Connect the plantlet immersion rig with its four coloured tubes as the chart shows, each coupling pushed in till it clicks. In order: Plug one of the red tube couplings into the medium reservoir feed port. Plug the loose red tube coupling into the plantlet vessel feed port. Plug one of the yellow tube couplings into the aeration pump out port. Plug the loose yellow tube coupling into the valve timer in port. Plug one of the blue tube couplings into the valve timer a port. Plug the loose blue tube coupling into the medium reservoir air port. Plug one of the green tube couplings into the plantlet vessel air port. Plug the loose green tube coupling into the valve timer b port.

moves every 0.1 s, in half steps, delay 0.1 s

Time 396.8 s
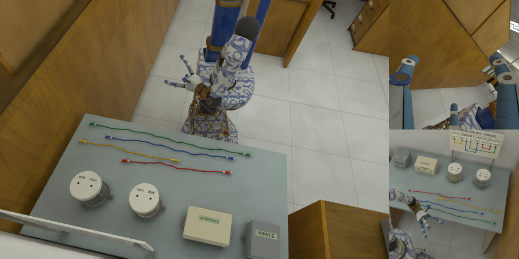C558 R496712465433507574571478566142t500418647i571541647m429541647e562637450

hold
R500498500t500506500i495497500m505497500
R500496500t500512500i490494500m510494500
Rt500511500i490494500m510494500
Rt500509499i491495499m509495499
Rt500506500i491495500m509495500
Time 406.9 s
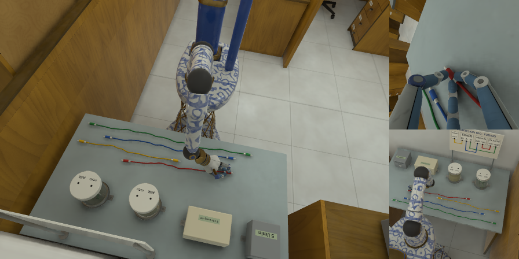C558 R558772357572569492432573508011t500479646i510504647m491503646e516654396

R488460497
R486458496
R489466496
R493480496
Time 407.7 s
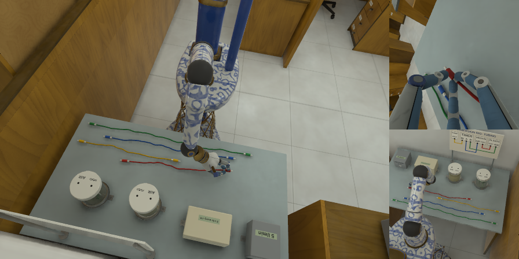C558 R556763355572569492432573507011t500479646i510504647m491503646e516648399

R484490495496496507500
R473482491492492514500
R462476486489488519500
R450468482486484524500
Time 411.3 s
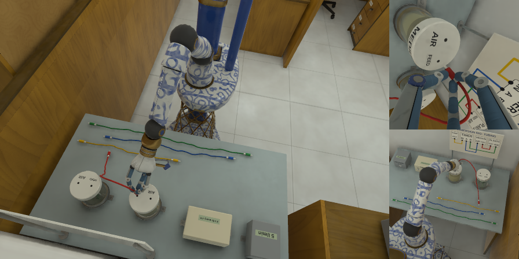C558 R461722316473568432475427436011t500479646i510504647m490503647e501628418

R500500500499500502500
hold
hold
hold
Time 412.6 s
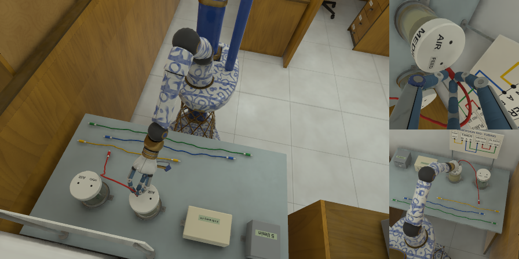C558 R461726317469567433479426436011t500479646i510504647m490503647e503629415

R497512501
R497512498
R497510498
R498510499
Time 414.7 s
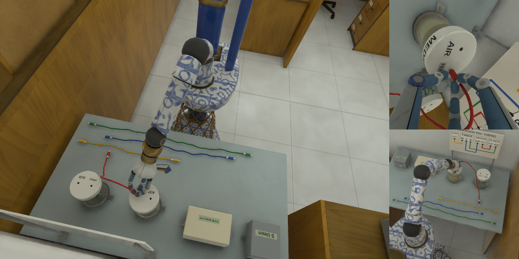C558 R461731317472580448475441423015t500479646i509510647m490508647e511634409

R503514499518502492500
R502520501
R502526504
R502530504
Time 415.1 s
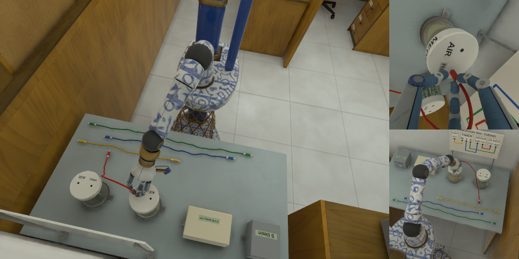C558 R461731317475586455472449419015t500479646i509510647m490508647e513637406

R503534502
R502536501
hold
R503528502
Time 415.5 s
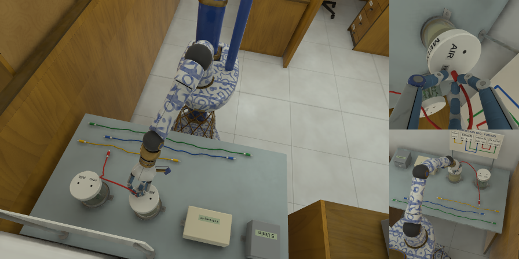C558 R461733318474585455472449419017t500479646i508512647m489510648e513637406

R503528499507500497500
hold
hold
hold
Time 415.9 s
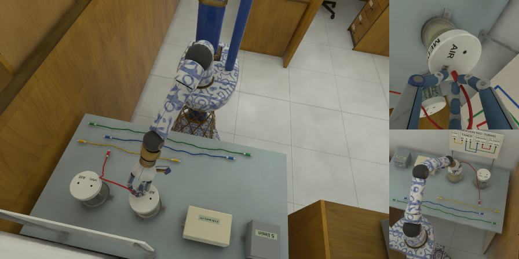C558 R461733318474586455472449419018t500479646i507512647m488511648e513638406

hold
hold
hold
hold
R501518498
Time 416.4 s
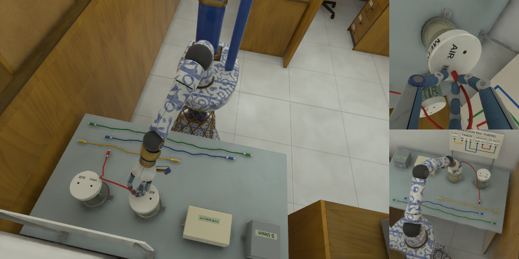C558 R461733318474586455472449419018t500479646i507512647m488511648e514638406

R498510496
R497502493
R496496495
R498494496
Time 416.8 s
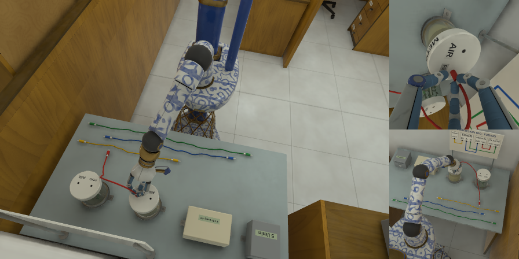C558 R461732317475586456471450418015t500479646i508509647m489507647e513638406

hold
R500496500i491498496m511499496
hold
hold
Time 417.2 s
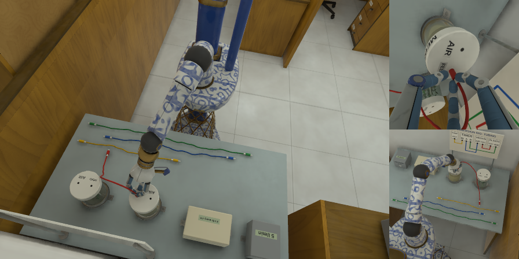C558 R460732317475587457471451417012t500479646i509506647m490504647e513638405

Rt500503500i508504500m494505499
R501496503t500501500i511506499m490508498
R505492512i512506499m490508498
R507488523i506503500m494505500
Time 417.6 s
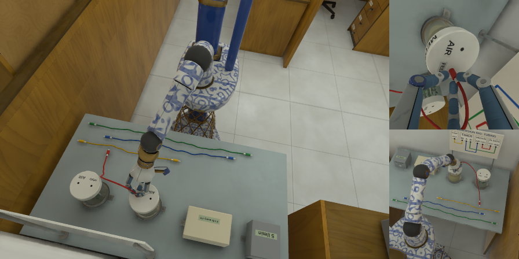C558 R460731317475587457471451418017t500481646i513508646m486507646e513638406

R506482536503500499500i501500501m499501501
R501478549509498501500m501499501
R486480559518496501500
R469486563525496501500e500488512
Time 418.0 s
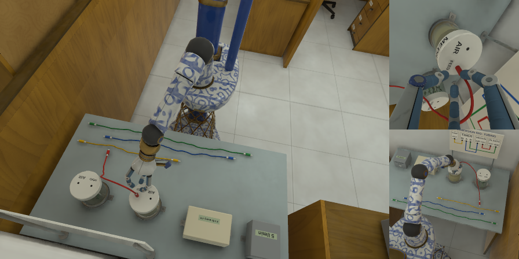C558 R461728324475588459472453416026t500480646i519511647m481512646e514632410

R450502561532494501500e488508493
R439516557537494501500
R431532554538494502500
R428544555538492502500
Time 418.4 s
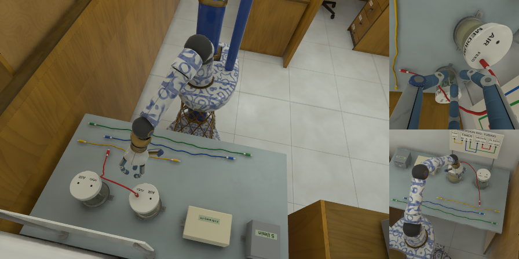C558 R452728338476594477476472407025t500480646i518510647m482511646e512632410

R430552556538492502500
R431556554538492502500
R433558553538494502500
R432562555538494502500
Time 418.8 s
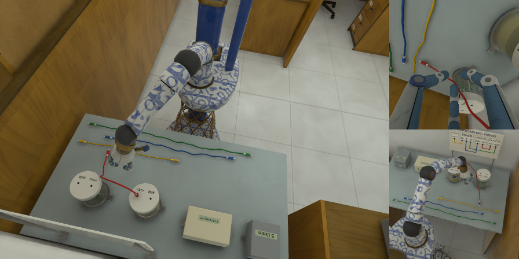C558 R437738350476597503482498402025t500480646i518510647m482511646e503644403

R431564554538492502500
R432564552538492502500
R441560549534494502500
R450552540528494503500
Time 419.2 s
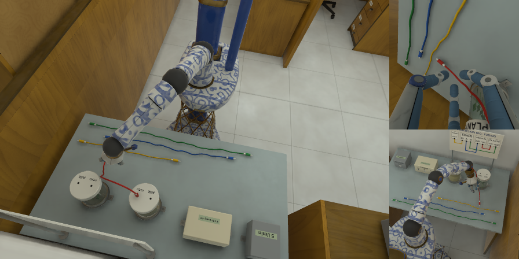C558 R423751362474593528487526404025t500480646i518510647m482511646e492663398

R464536530520494502500
R477524519513496501500
R488510509
R496504502502500501500
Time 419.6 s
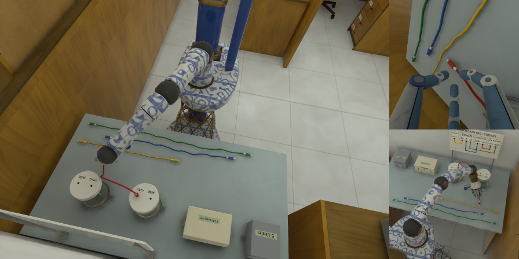C558 R414760369473587542491541409025t500480646i518510647m482511646e485677398

R500500500
hold
R499502502
R496512514
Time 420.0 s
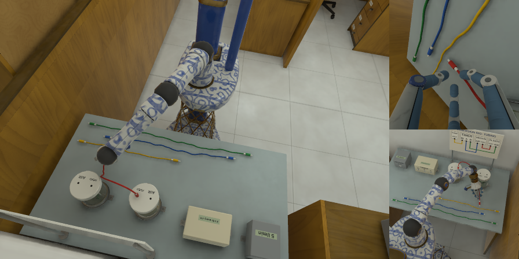C558 R414760370472586542490541409025t500480646i518510647m482511646e485677398

R490526529497500501500
R487532537
R488532535497500501500
R492528518
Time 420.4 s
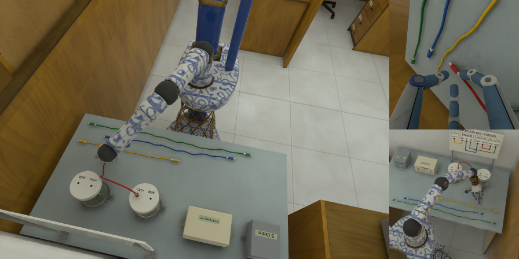C558 R412764374472587541490540409025t500480646i518510647m482511646e485676398

R493522500
R493518491
R495516492
R498510496
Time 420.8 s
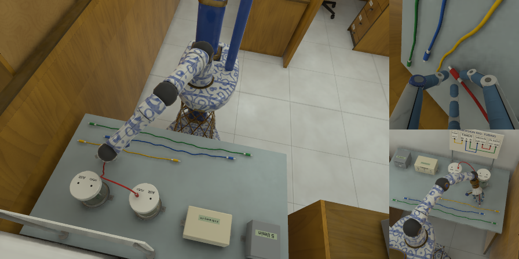C558 R410770376472587541490540409025t500480646i518510647m482511646e483680399

hold
hold
hold
Rt500499500i483490494m519489493
R500500500i481489493
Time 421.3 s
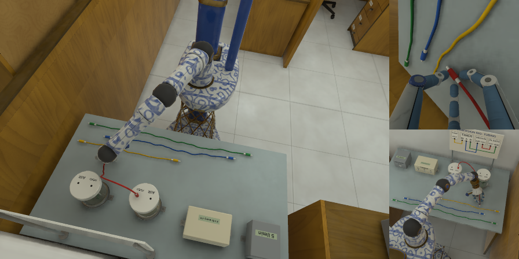C558 R410771375472587541490539409025t500480646i518510647m482511646e483680399

Rm516491494
Ri485493493m512494494
Ri481493490m518494491
Ri482495490
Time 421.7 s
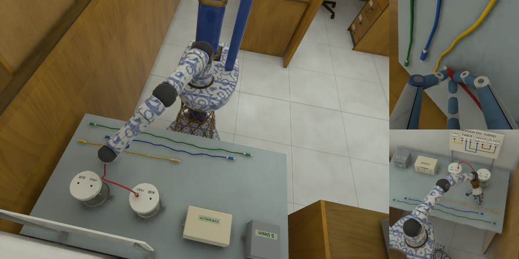C558 R410771375472587541490539409008t500479646i508500644m492501644e483680399

Rm519496490
Ri482498490
hold
hold
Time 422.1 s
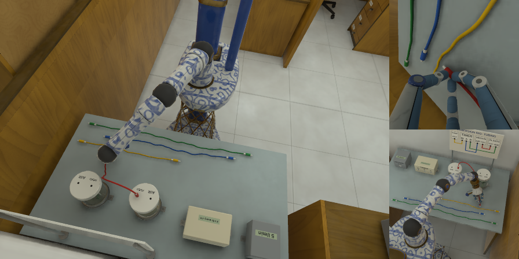C558 R410771375472587541490539409008t500479646i508499645m492499645e483680399

R500494500
R501484498
R501470494
R502458489
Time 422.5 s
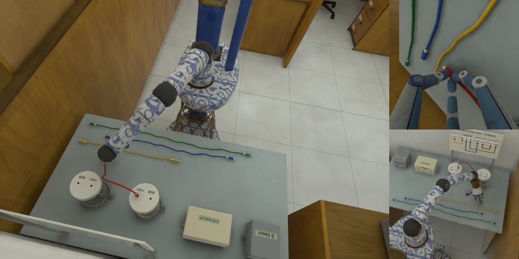C558 R410770375472587541490539409008t500479646i508499645m492499645e483679399

R501458487
R500466488
R500480493
hold
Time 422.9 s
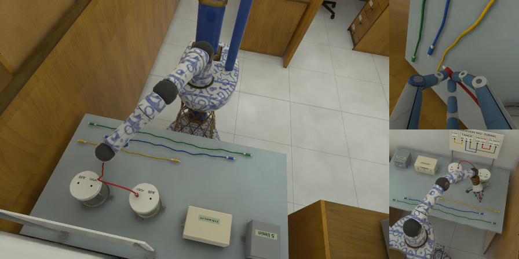C558 R410761373472587540490539409008t500479646i508499645m492499645e483676399

hold
hold
R499508502
R499518506
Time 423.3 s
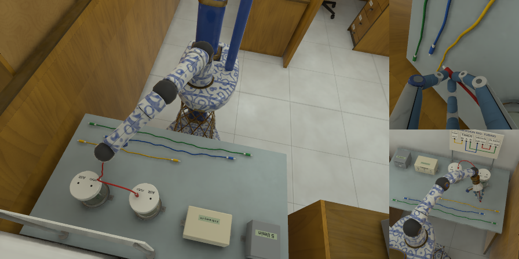C558 R410761373472587541490539409008t500479646i508499645m492499645e483676399

R498528511
R500534512
R500532512
R499524509
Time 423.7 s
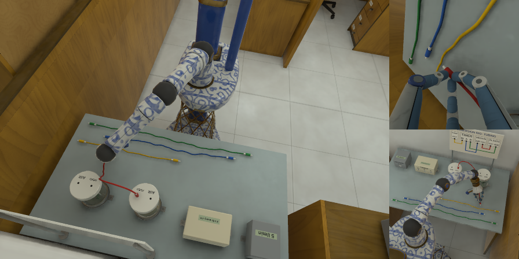C558 R410768375472587541490540409008t500479646i508499645m492499645e483679399

R500512504
hold
hold
hold
R502498501i513512502m487512502
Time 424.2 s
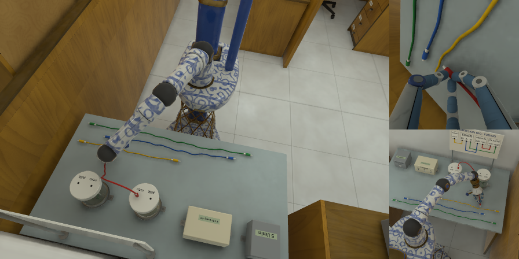C558 R410769375472587541490539409008t500479646i508499645m492499645e483679399

R502496501i515514502m485514502
R500490500i516515502m484515502e507498497
R501486498i506506501m494506501
R504480493i499500500m501500500
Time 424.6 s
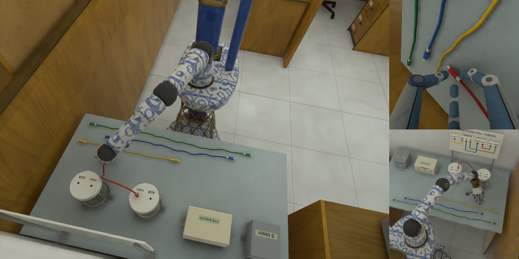C558 R410768375472587540490539409030t500479646i521512646m479513646e484679399

R508474491m503497500
R510474487i497498500
R511474486
R509474485
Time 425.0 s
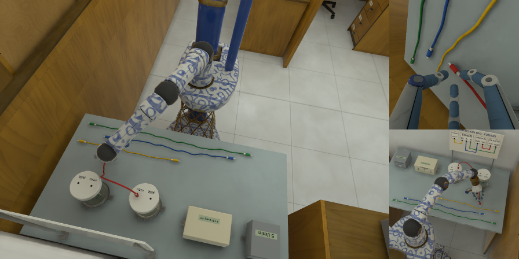C558 R412763373472587540490539409026t500479646i518511646m482511646e485676398

R510476487
R508480491
R505484491
hold
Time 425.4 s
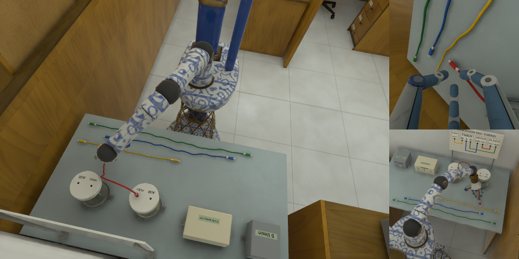C558 R414759371472587541490539409026t500479646i518511646m482510646e486674398

hold
hold
R495516516497496501500
R489534531497494501500
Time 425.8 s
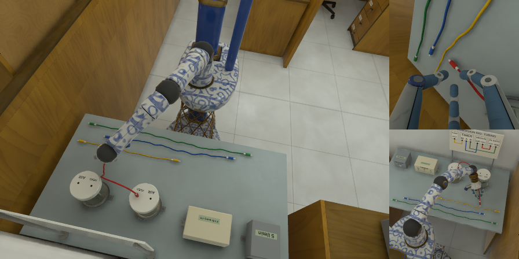C558 R413759371471587540491539408026t500479646i518511646m482510646e487673398

R486540538497492501500
R487540534497492501500
R490532517
R493524500497498501500
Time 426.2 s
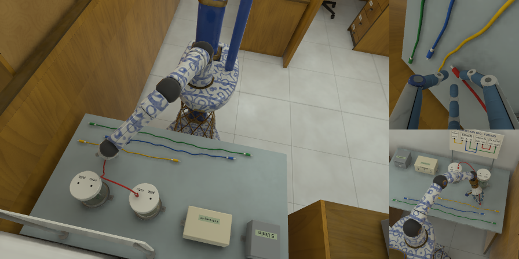C558 R411767378469588537495537407026t500479646i518511646m482510646e487672398

R495518492
R495516492
hold
R499504497
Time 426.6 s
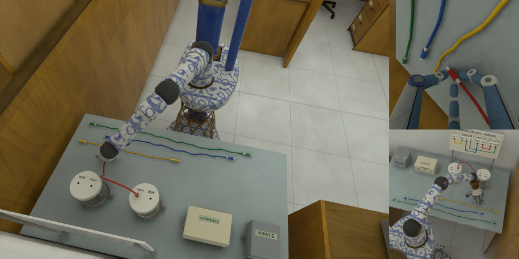C558 R410770376469588536495536407026t500479646i518511646m482510646e486675398

hold
hold
Ri491495500m509495500
Ri482489493m519489493
Ri483490493m518490493
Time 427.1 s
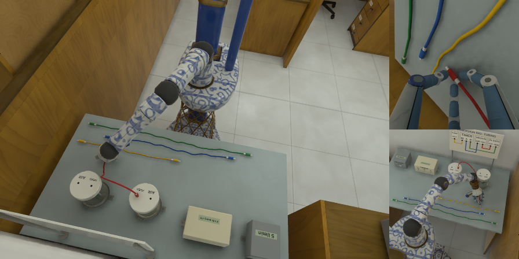C558 R410771376469588536495536407024t500479646i517510647m483510647e485676398

Ri487492493m513493493
Ri480492488m520492488
Rm520494488
Ri481495489m520496489
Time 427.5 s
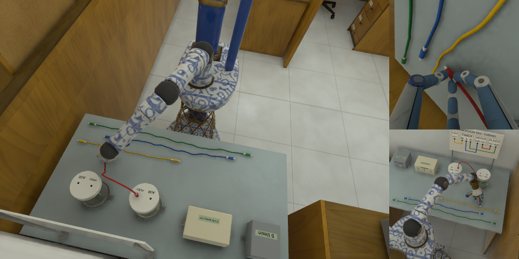C558 R410771376469588536495536407010t500479646i509501644m491501644e485676398

Ri481498490m519498490
hold
hold
hold
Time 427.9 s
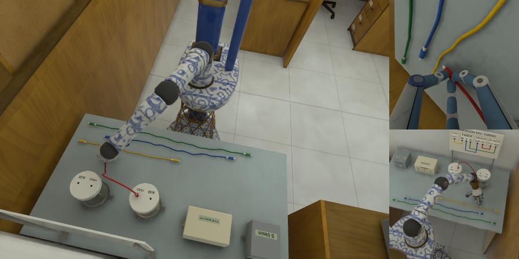C558 R410771376469588536495536407009t500479646i509499644m491499644e485676398

R500492500
R500484500
R500470496502502501500
R500458488
R500458484
